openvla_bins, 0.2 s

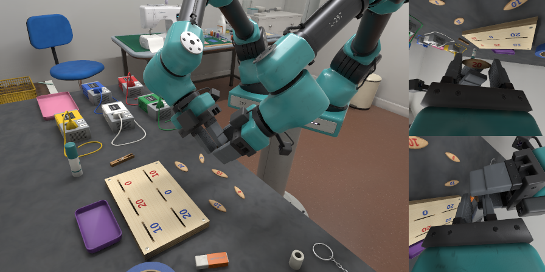R 24 16 590, 58 82 3, 70 -47 -53, 22. L 44 22 592, -71 48 52, -16 61 -78, 55. Camera 474, 4 -85 -53

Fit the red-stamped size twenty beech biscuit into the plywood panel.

128 128 128 128 128 128 0 128 128 128 128 128 128 123
